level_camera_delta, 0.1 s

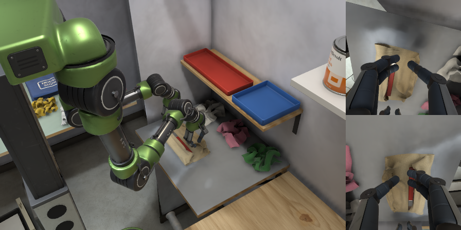R 33 1027 1035, 0 100 0, -82 0 -57, 16, tips 0 -17 145, 12 16 147, -12 16 146. L -68 1028 1205, -1 100 -1, 81 1 59, 17, tips 0 18 145, 12 -16 146, -12 -16 146. Base. Camera 1997, -4 64 77, 100 7 0

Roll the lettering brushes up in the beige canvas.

R506512495497502506501t500499500i500500500m500500500 L508512496497500506499t500500500i500499500m500500500 B500500500
